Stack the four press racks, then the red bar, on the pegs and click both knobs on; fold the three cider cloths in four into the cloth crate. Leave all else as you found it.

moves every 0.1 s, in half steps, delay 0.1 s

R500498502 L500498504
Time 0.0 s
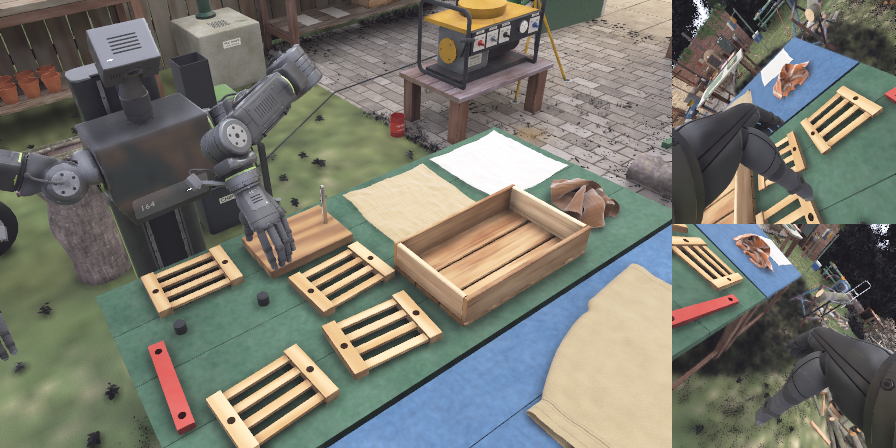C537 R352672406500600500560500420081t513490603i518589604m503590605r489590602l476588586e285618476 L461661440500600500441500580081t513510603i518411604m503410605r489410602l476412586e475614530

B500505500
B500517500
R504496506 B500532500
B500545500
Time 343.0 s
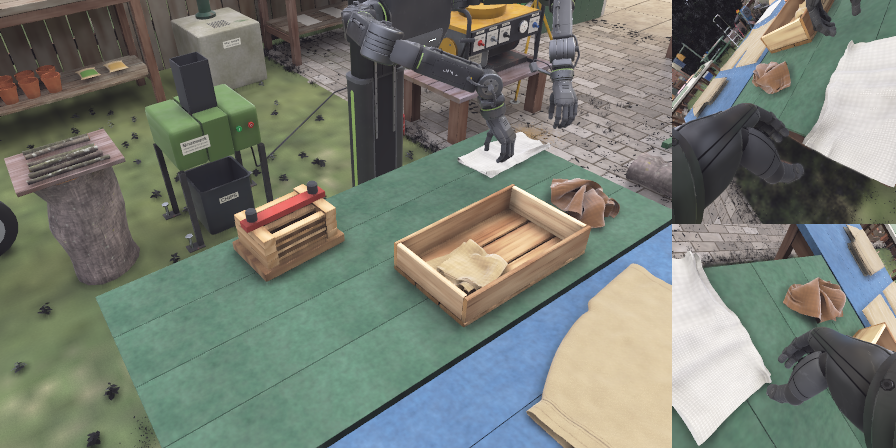C537 R603700584475595519578531446033t512517604i517562605m503562605r489563602l476565592e525625601 L656699623495600502503499600042t513488604i518433605m503433605r489433602l477431591e671627716

R503494526496480494500 L501498524478532499500
R501494526496480494500 L501498522480532499500t500501500
R501496526498480496500 L499500522480532501500r500499500
R503496526498480496500e500498500 L499500520480532501500
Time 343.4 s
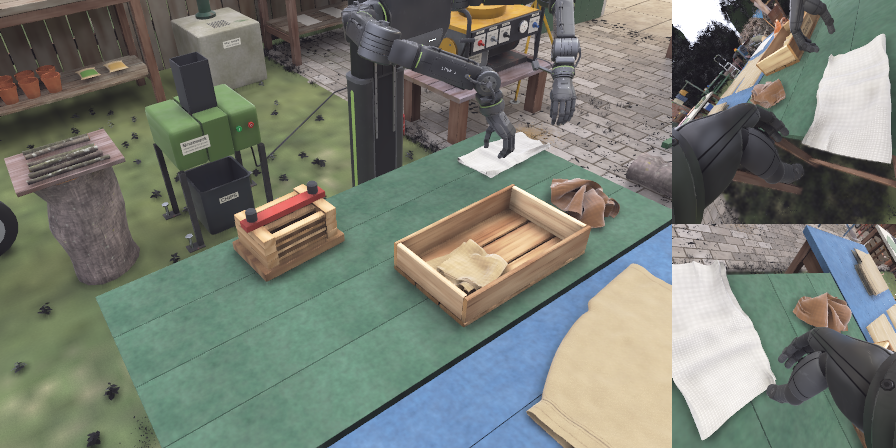C537 R604699588476596513586527456033t512517604i517562605m503562605r489563602l476565592e523625601 L656698626496599490522511597043t513489604i518433605m503432605r490432602l477431591e673632724

R503498526498480496500e502498500 L501502520480530505500
R503498528496480496500 L501504520478530509500
R501498528498478496500 L501508522477528513500
R503500530498478496500 L501512522479528513500
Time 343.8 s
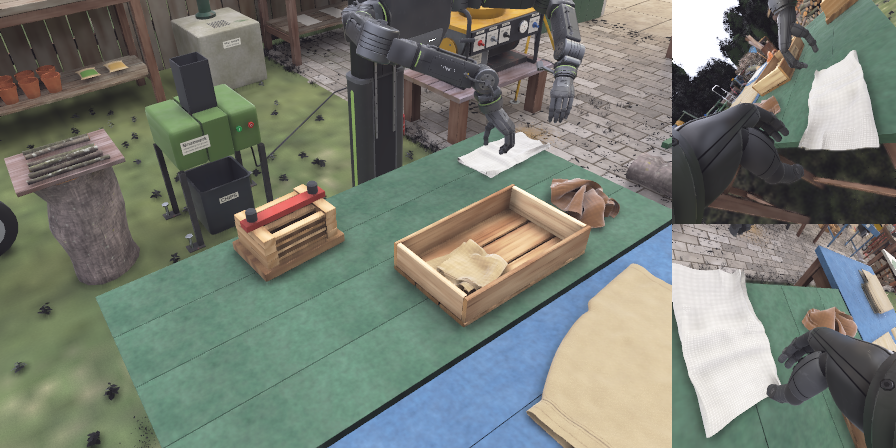C537 R604699592477597509591525466033t512517604i517562605m503562605r489563602l476565592e523624601 L656699629489597479538524589044t513489604i518433605m503432605r490432602l477431591e674642731

R502504532500478496500 L499514522479528515500
R504510536500480498500 L499518520479530515500
R502514538500480498500 L499520520477530515500
R504516542500478498500 L499522518477530513500
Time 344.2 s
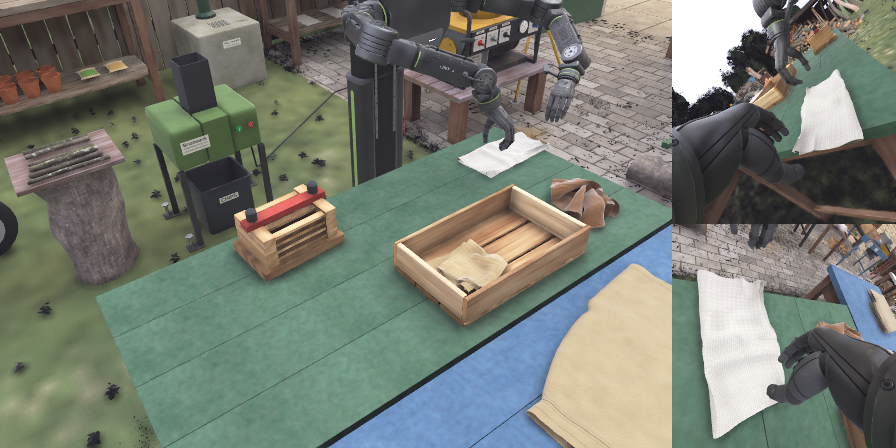C537 R605700597477597505595523478033t512517604i517562605m503562605r489563602l476565592e523625601 L656701633476592470550538578044t513489604i518433605m503432605r490432602l477431591e672653734

R504518542500478498500 L497524518477528513500
R504520540500478498500 L495528516479528513500
R502522536500480498500 L495530516479528515500e475560477
R503524530500480496500 L495530514479528515500e471562469
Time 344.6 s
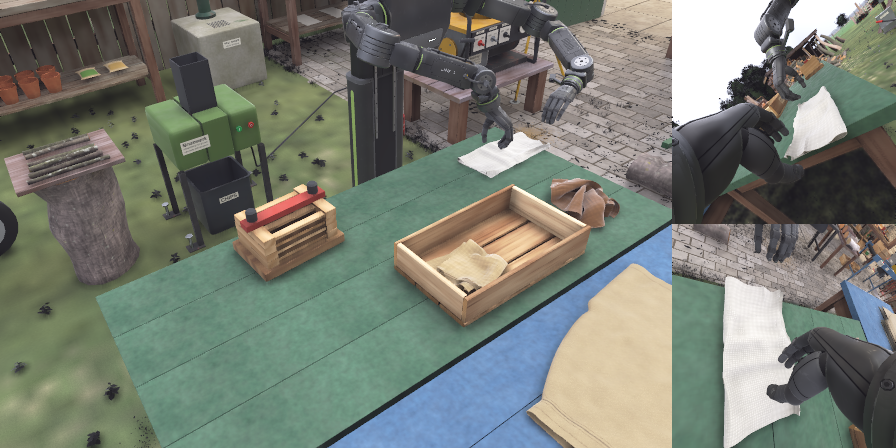C537 R606703604478598502597522491033t512517604i517562605m503562605r489563602l476565592e524627601 L655706635463585464558552563044t513489604i518433605m503432605r490432602l477431591e669662733

R501524520500482496500 L493534512481526515500
R499524514500484498500 L490536508483522515500
R498524506e508514500 L484538501485516515500
R498522504e508510500 L480536497489512514500
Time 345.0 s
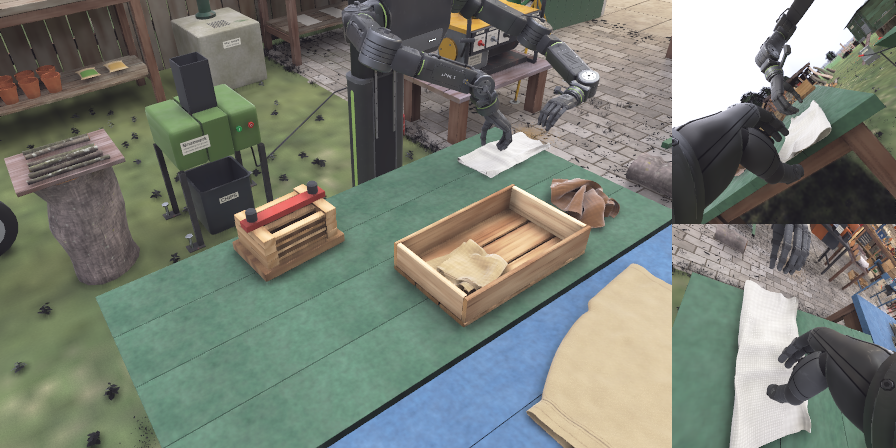C537 R607707607479598500598521501033t512517604i517562605m503562605r489563602l476565592e525630601 L654711637449577461561564547044t513489604i518433605m503432605r490432602l477431591e664671727

R498518502500498500500e508508500 L482532495491508512500e476528461
R498514502 L484524495494506508500
R498508500 L490514498
hold
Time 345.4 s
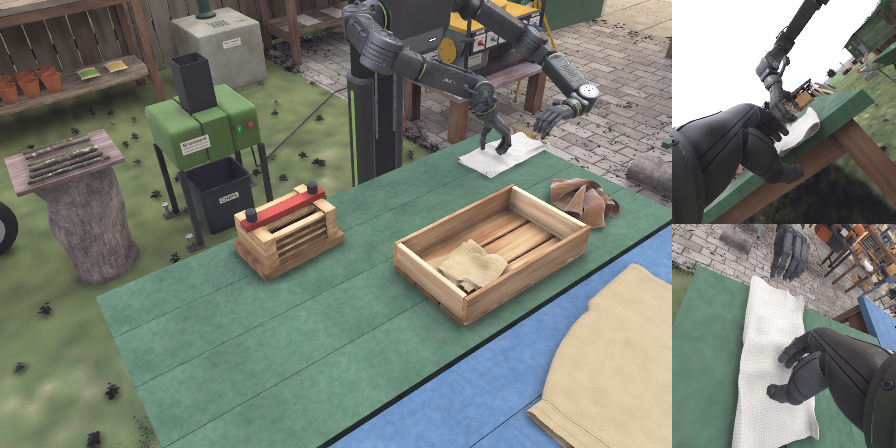C537 R607711608479598500598521503033t512517604i517562605m503562605r489563602l476565592e526631601 L651717636442571460558570540044t513489604i518433605m503432605r490432602l477431591e661675721

hold
hold
R498504502
R498510502
R498516502
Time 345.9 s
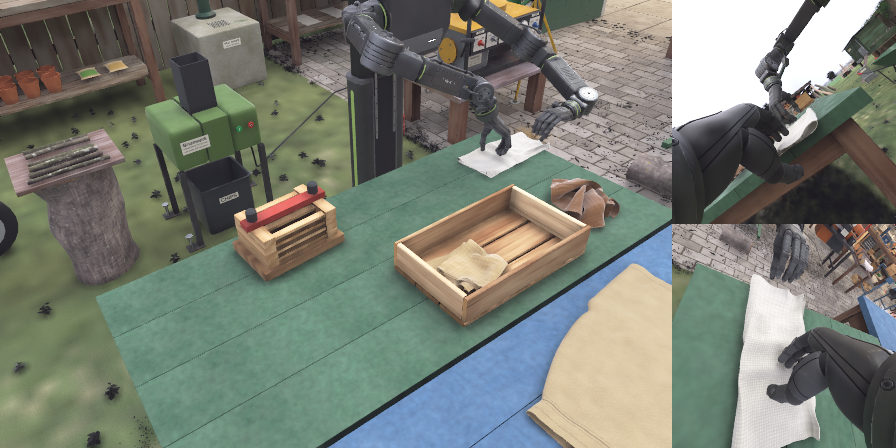C537 R607711607479598500598521503033t512517604i517562605m503562605r489563602l476565592e526632601 L651717636442571460559570540044t513489604i518433605m503432605r490432602l477431591e661675721

R498516502
hold
hold
hold
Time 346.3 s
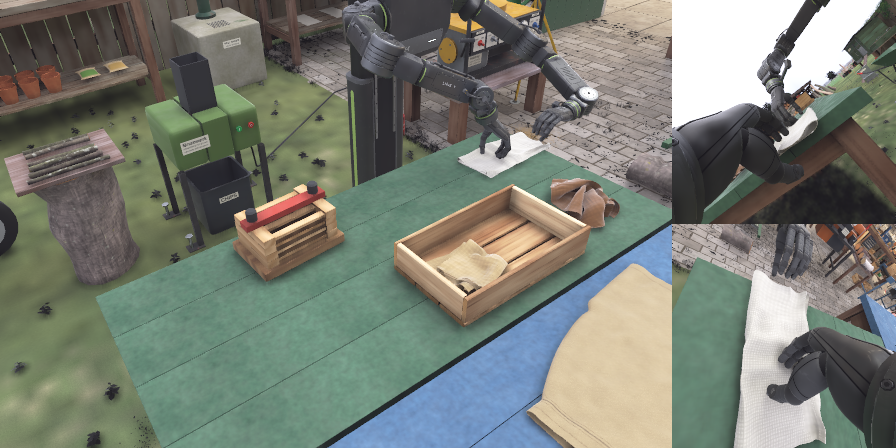C537 R607714607479598500598521503033t512517604i517562605m503562605r489563602l476565592e526633601 L651717636442571460559570540044t513489604i518433605m503432605r490432602l477431591e661675721

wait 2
R498500502
R498502502
hold
R498502500
R498502500
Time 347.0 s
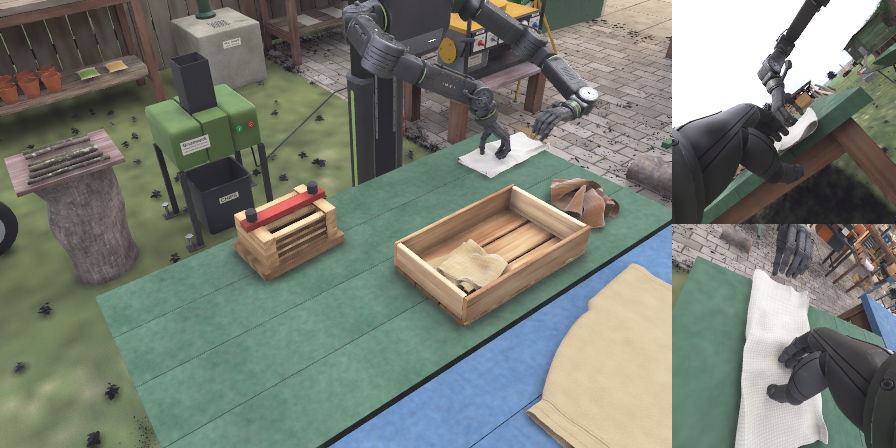C537 R607714607479598500598521503033t512517604i517562605m503562605r489563602l476565592e526633601 L651717636442571460559570540044t513489604i518433605m503432605r490432602l477431591e661675721

R498504502
R500502504
R504502506
R508502508i501501500
R510502508i501501501
R510502508i501502501
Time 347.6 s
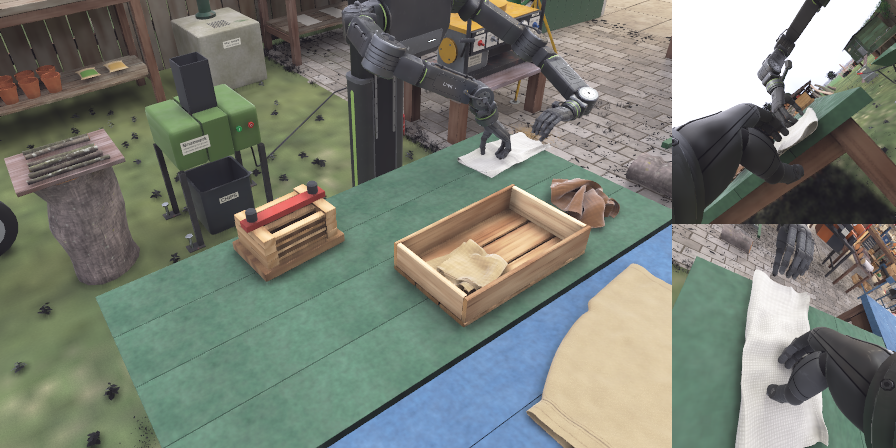C537 R608715608479598500598521503032t512517604i517561605m503561605r489563602l476565592e528634601 L651717636442571460559570540044t513489604i518433605m503432605r490432602l477431591e661675721

R508502508
Ri500504500m500502500
R502502506i500505501m500502501
Rm500503501
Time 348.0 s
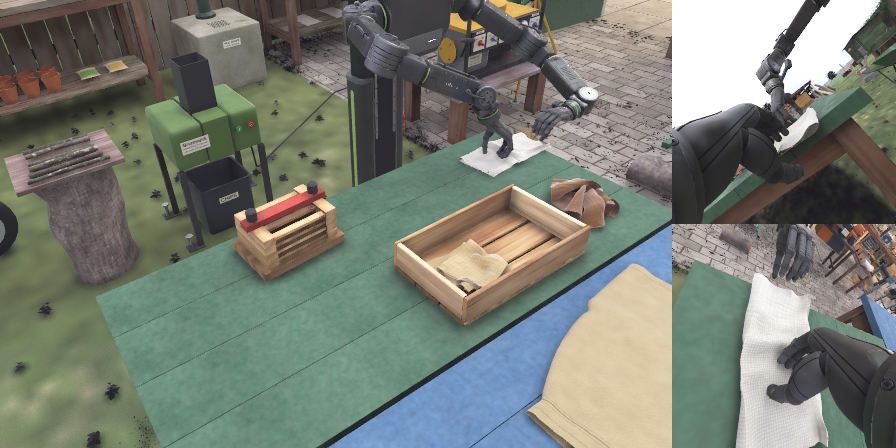C537 R609715609479598500598521503031t512517604i518560605m503561605r489563602l476565592e529634601 L651717636442571460559570540044t513489604i518433605m503432605r490432602l477431591e661675721

Ri501506501
hold
hold
Ri500506500 L494500498
L490500496
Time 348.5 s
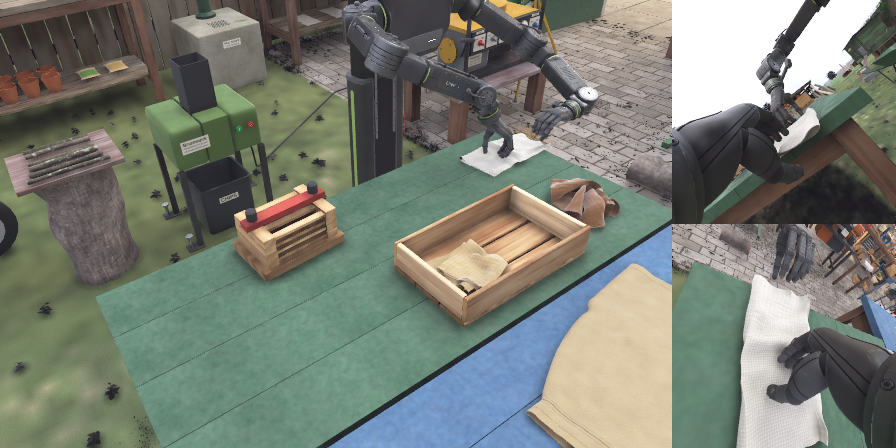C537 R609715609480598500598520503032t512517604i518561605m504562605r489563602l476565592e529634601 L651717636442571460559570540044t513489604i518433605m503432605r490432602l477431591e661675721

L486500491
Ri500505501 L483500487
L481500485
L479500485
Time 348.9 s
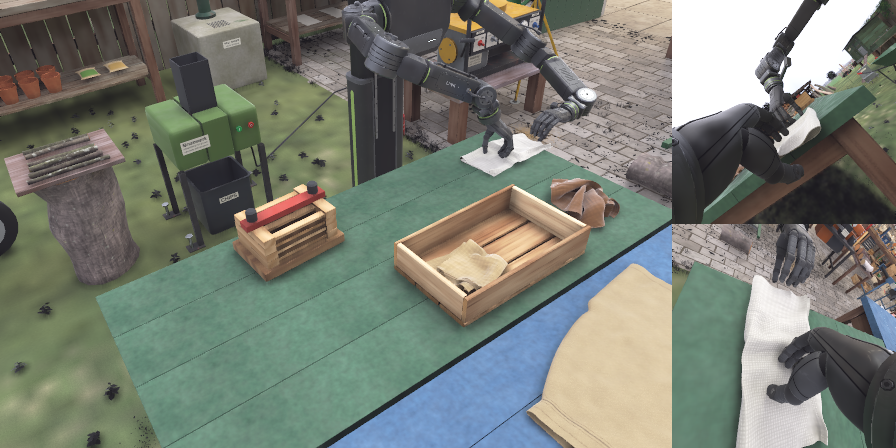C537 R609714609480598500598520503033t512517604i518562605m504562605r489563602l476565592e529634601 L648717634442571460559570540044t513489604i518433605m503432605r490432602l477431591e660676720

L481500485
Rm499502500 L481500485
L483500487
L482500489
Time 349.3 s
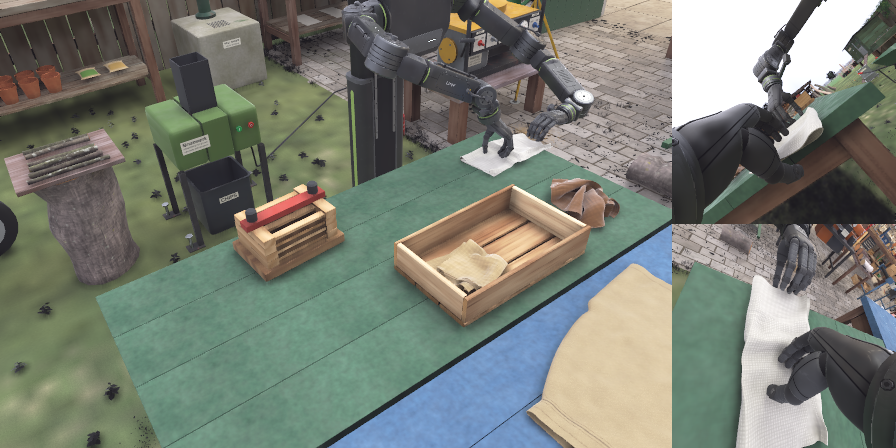C537 R609714609480598500598520503033t512517604i518562605m503563605r489563602l476565592e529634601 L645718631442571460559570540044t513489604i518433605m503432605r490432602l477431591e659677719

L486500491
L490500494
Rm500501501
hold
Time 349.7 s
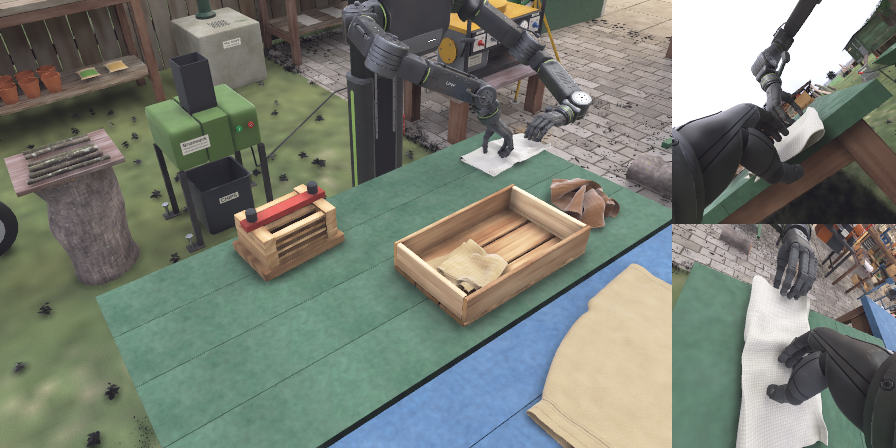C537 R609714609480598500598520503034t512517604i517562605m503563605r489563602l476565592e529634601 L643718629442571460559570540044t513489604i518433605m503432605r490432602l477431591e658677718

Rm501501501
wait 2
Rm500501500 L498502500
L496506500t500498500i500502500m500502500r500502500l500502500
L496506500t500489499i500505500m500503500
Lt500498500i500502500m500502500
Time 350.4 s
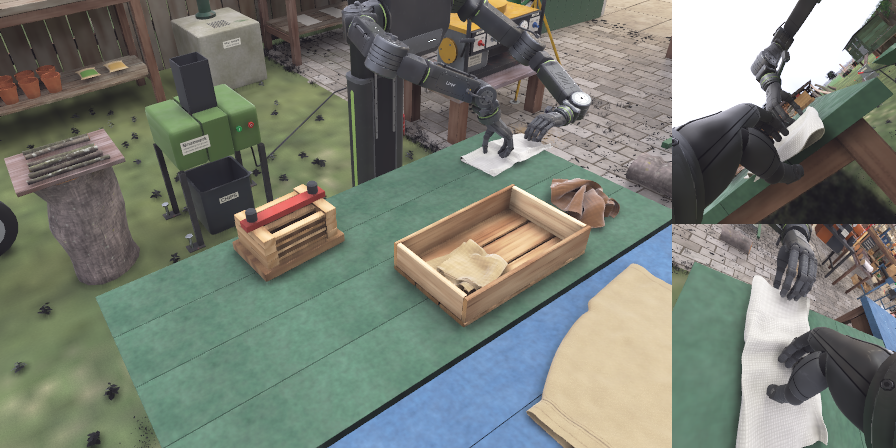C537 R609714609480598500598520503034t512517604i518562605m503563605r489563602l476565592e529634601 L643718629442571460559570540042t513488604i518434605m503433605r490433602l477431591e658677717

L498502500t501487498i500507499m500504499
Rm500500501 Lt500504500i500499500m501500500
Lt500501500i500500501r500504500l500503500
L498498502t500496500i500503500m500502500r500508500l500508500
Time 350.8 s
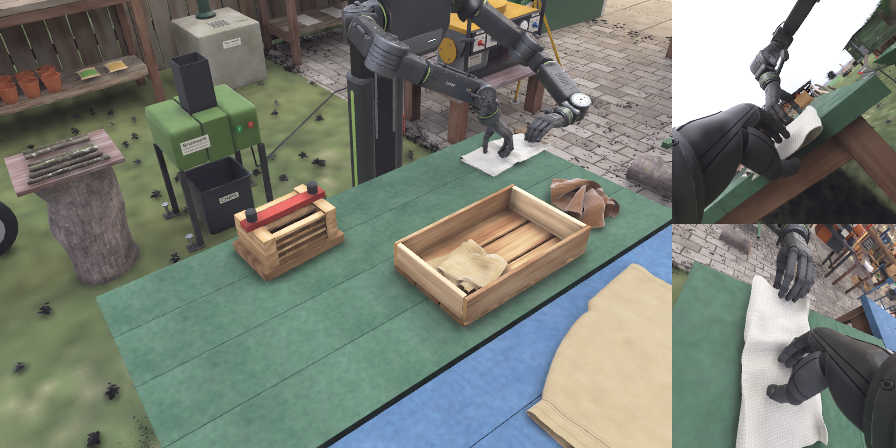C537 R609714609480598500598520503033t512517604i518562605m503563605r489563602l476565592e529634601 L643719629442571460559570540032t513481603i518438605m503436605r490434602l477433591e658678717

Ri501504500 L498496502t500500501i500502500m500502500r500502500l500503500
Lt500498501i500504500m500504500r500504500l500504500
Rm500501500 L498494502t499498501i500504501m500504501r500505500l500505500
L498494502t500496500i500504500m500504500
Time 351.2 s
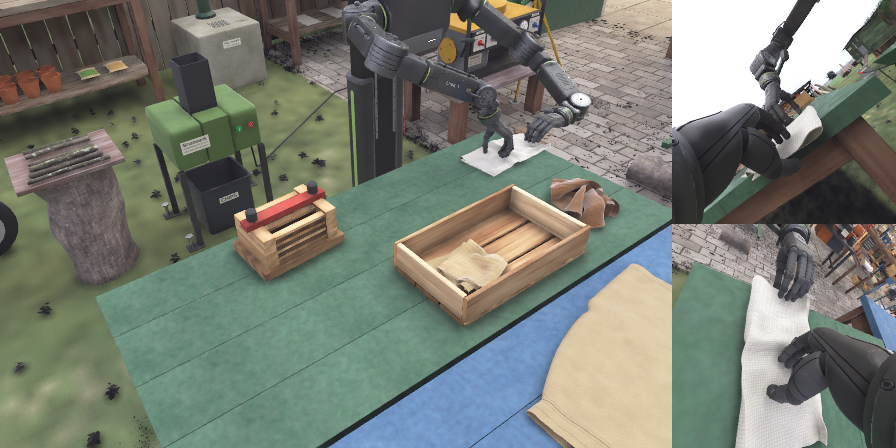C537 R610714609480598500598520503033t512517604i518563605m503562606r489563602l476565592e529634601 L643719629442571460559570540029t513481605i518440605m504438605r490439602l477438591e658678718

R498504502m500501500 L500492500t500495500i500506500m500505500r500506500l500505500
L500492500t500495500i500506500m500505500r500505500l500504500
Ri500503501 L500492500t500496500i500505500m500507500r500506500l500504500
L498492502t500495500i500506500m500505500r500505500l500504500
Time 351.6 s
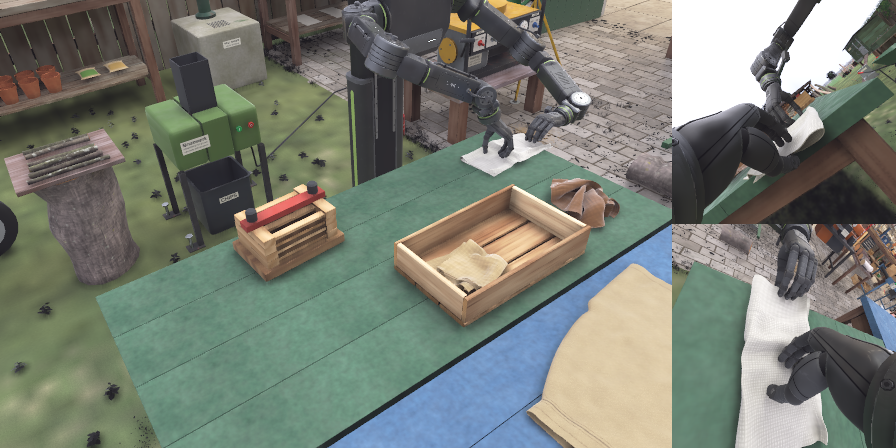C537 R610715609480598500598520503033t512517604i518563605m503562605r489563602l476565592e529634601 L643718629442571460559570540018t513476605i518447606m504444605r490446603l477445591e658677718

L498492502t500495500i500506500m500505500r500506500l500504500
L498492502t500495500i500506500m500505500r500506500l500504500
Lt500495500i500507500m500505500r500506500l500504500
Lt500495500i500507499m500505500r500506499l500504500
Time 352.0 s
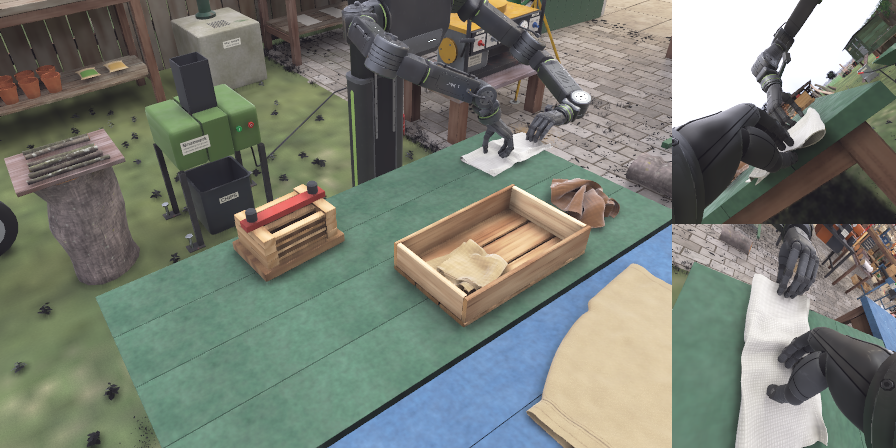C537 R610714609480598500598520503033t512517604i518562605m503562605r489563602l476565592e529634601 L643717629442571460559570540006t513470605i518453606m504451605r490453603l477449591e659677719

Lt500495500i500507499m500505500r500506499l500504500
L498498500t500493500i500507498m500505500r500506500l500504500
Ri500504501 Lt500492499m500505500l500504500
Lt500496499i499503499m500506500l500505500
